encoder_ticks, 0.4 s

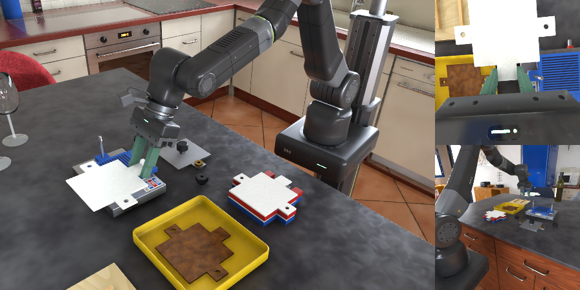R joints 4 45 62 -2 47 4, 753 -118 144, 43 -5 -90, -13 -99 0, 35. Torso joints 529. Base. Camera 1164 431 628, -66 -54 -53, -65 76 4
2092,2563,2750,2027,2588,2098,35,529,0,0,2048

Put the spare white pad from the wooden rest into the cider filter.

2167,2513,2830,2069,2558,2001,32,529,0,0,2048
